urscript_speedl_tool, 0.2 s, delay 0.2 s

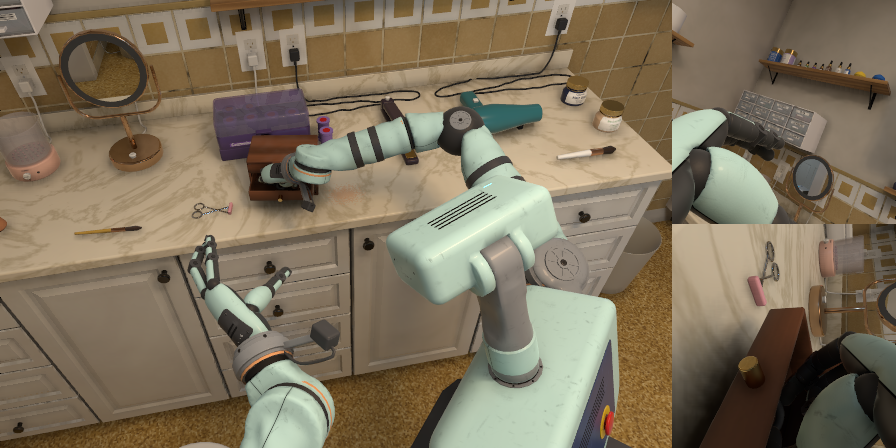R -155 758 900, 3 82 58, -98 -9 18, 12, tips 14 19 91, 15 50 92, 5 37 56. L -123 461 406, 11 13 99, 91 39 -15, 81, tips 13 10 103, 18 -89 104, 3 -89 105. Camera 808, -2 70 71, 100 3 0

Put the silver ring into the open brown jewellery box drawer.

speedl(in_tool([0.000, 0.003, 0.000, 0.00, 0.00, 0.00]), a=5) # right
rq_move(208) # right
set_thumb([-0.005, -0.011, 0.000]) # right
set_index([-0.001, 0.011, -0.008]) # right
set_middle([0.000, 0.000, 0.000]) # right
speedl(in_tool([0.000, 0.000, 0.000, 0.00, 0.00, 0.00]), a=5) # left
rq_move(0) # left
set_thumb([0.000, 0.000, 0.000]) # left
set_index([0.000, 0.000, 0.000]) # left
set_middle([0.000, 0.000, 0.000]) # left
